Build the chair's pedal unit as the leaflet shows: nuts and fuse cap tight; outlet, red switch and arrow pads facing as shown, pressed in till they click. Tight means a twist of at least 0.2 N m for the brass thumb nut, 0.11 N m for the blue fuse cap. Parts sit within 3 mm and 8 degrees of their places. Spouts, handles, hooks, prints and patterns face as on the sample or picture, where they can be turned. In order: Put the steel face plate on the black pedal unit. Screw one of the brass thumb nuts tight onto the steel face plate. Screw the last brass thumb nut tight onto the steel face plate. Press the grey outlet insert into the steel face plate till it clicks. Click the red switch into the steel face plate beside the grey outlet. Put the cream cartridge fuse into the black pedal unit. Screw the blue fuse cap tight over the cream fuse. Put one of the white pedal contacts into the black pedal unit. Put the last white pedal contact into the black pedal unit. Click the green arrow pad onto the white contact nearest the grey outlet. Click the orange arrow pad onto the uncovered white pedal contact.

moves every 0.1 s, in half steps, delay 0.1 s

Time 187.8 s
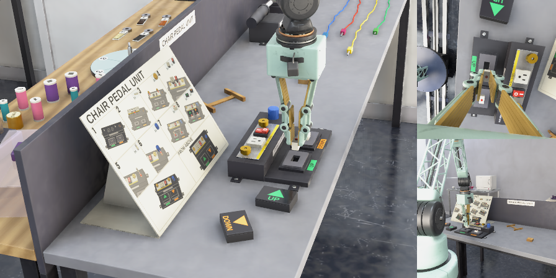C528 R540697611501600503407500536014e603514613

R498514499
hold
R502502501
hold
hold
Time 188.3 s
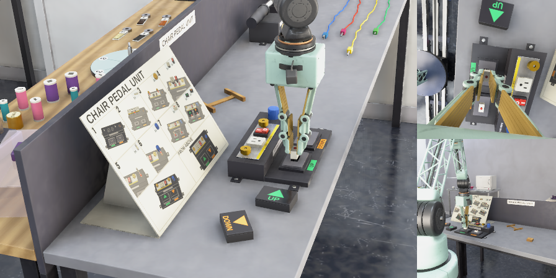C528 R539700610500600500407500536014e601515614

R500504500
R500508500
R500510500
R500510500
R500510500
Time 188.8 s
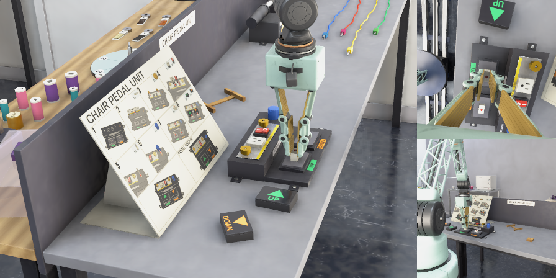C528 R539701610500600500407500536014e600516614

R500510500
R500510500
R500508500
R500506500
hold
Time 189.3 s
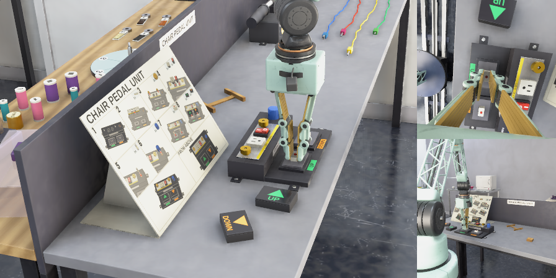C528 R539704610500600500407500536014e598517614

hold
hold
R500500500500500500511
hold
hold
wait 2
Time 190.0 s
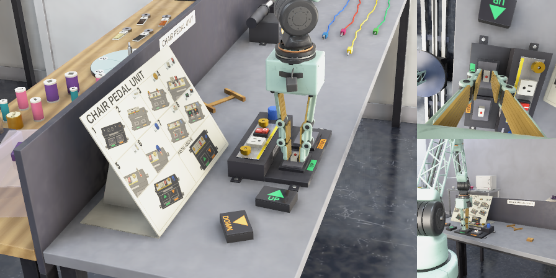C528 R539704610500600500407500536026e598517614

hold
R500490500
R500472500
R493464481
R480468447500502500500
R465480413500506500500
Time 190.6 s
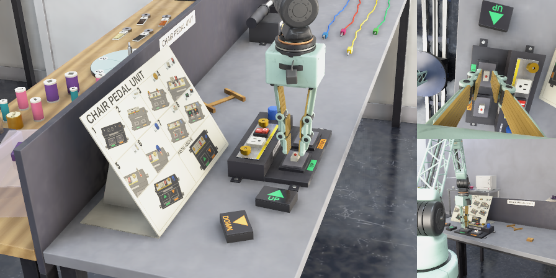C528 R538698605500600500407500536026e602514611

R455492394500508500500
R453508387498506499500
R455522391498506499500
R465526413
R478526443497502503500
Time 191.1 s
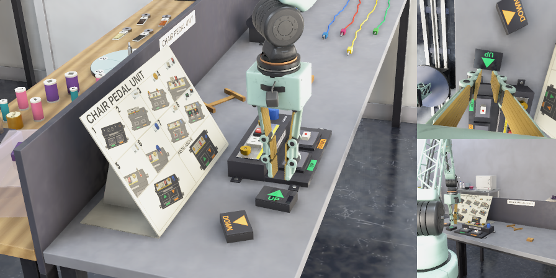C528 R526700577502600502409501542026e596523594

R490518472
R495508490
hold
hold
hold
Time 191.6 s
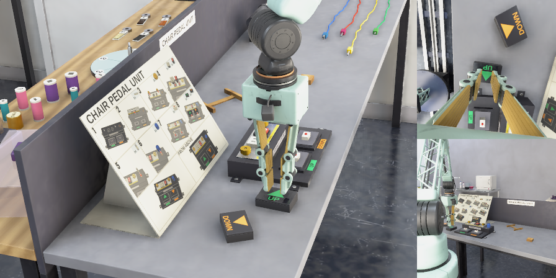C528 R525702574500600501409500542025e594524592

R500504500500500500540
R500508500500500500540
R500514500500500500540
R500516500500500500540
R500516500500500500540
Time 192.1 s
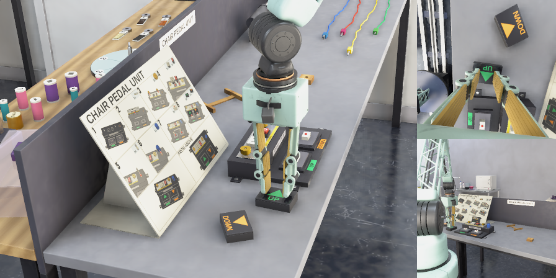C528 R525705574500600501409500542051e593526591

R500514500499500502540
R500516500499500502528
R500518500
R500518500
R499516502
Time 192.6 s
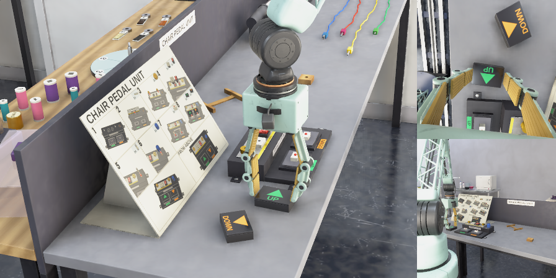C528 R525708574500600500409500542092e592527591

R497514500
hold
hold
hold
R500506500500500500490
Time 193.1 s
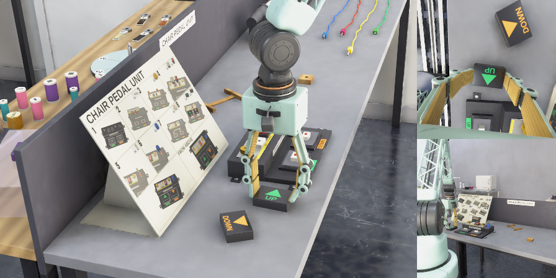C528 R525709574500600500409500542091e591528591

R500506500500500500490
R500506500502500501490
hold
R500508500502500501490
R500510500502500501490
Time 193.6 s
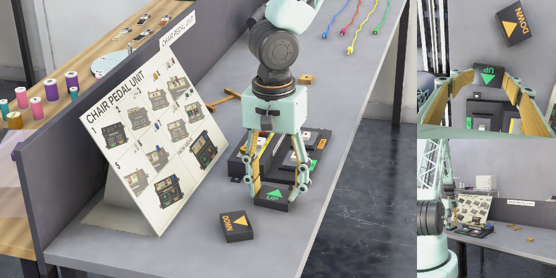C528 R525708574501600500409501542085e591528591

R500510500500500503490
R500514500502500504490
R500514500503500503490
R500516500503500503490
R502520501502500504490
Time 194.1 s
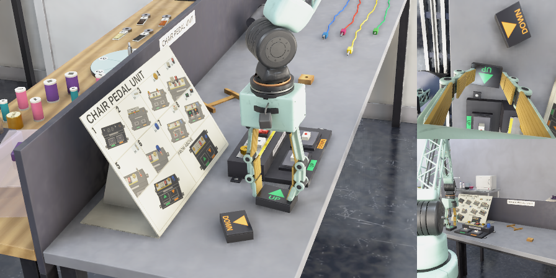C528 R524707574503600499409503542075e590528592

R502518501503500505490
R503520500503500505490
R504524498503500505490
R503524500503500505490
R504526501503500505490
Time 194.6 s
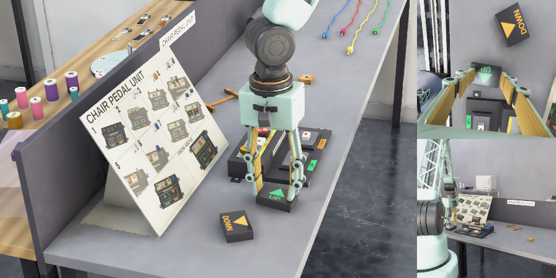C528 R524706574502600499409502542068e591528592

R506530500503500505490
R506528500503500505490
R507530498503502505490
R507532498503502505490
R506532500503500505490
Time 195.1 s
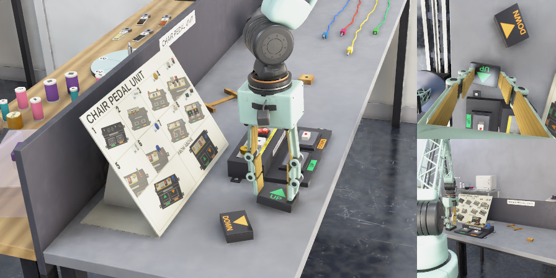C528 R524706574503600499409503542064e591528592

R504532501505500507490
hold
R504528501
hold
R504530501503502505490
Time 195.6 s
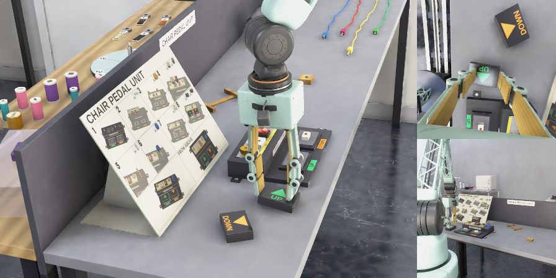C528 R524705574503600498409504541059e591528592

R507532501505502507490
R507532501503500508490
R507532501503500508490
hold
R506530500505502507511
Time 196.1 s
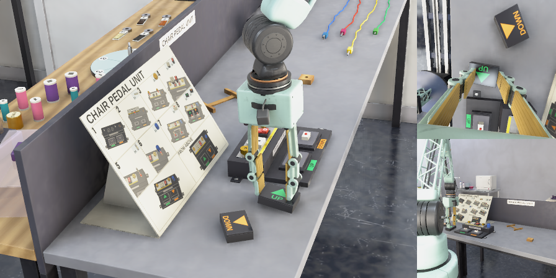C528 R524705574503600498409504541058e591528593

R506516500
R507502501505498507500
R504480501502482507500
R503472500500464506500
R501480498500446503500
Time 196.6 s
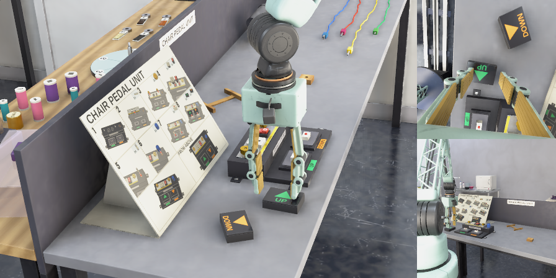C528 R525703574500600499404500529069e594525592

R503494497502434501500
R501500498503432500500
R504500498501430498500
R504500498500430500500
R503500500500430500500
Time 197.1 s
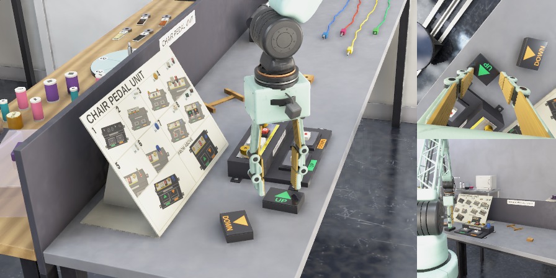C528 R526702573500600500407500465069e595524592

R501500498500430500500
R501500498500432500500
R504500498500436500500
R504500498500440500500
R501502498500456500500
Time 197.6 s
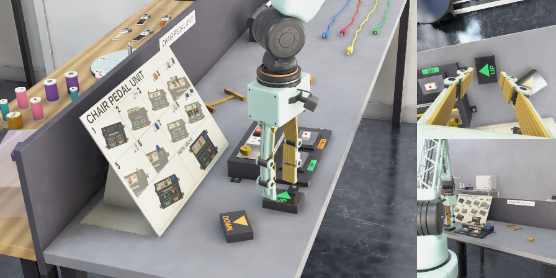C528 R527702573500600500446500416069e596523591

R500500500500472500500
hold
R500500500
R500500500500500500500
hold
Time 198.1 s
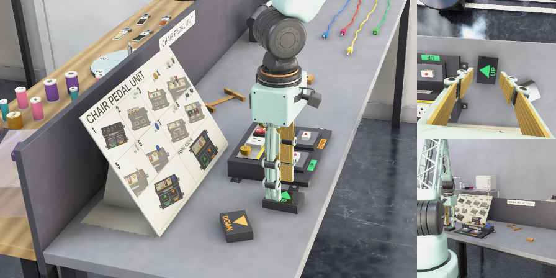C528 R527702573500600500457500410069e596523591

hold
R505506497500498500500
R510514495500496500500
R510526495500496500500
R505534497500496500500
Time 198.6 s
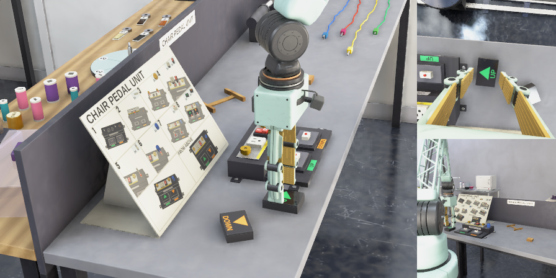C528 R528704572499600500459500409069e595524591

R504530498
R503520500
hold
R499502502
hold
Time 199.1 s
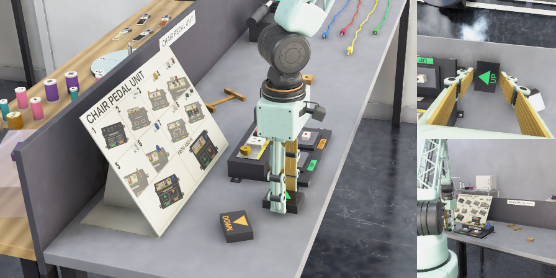C528 R529709572500600500460500408069e592527589

R500500500
R501500498500500500460
R500500500500500500460
R500500500500500500460
hold
hold
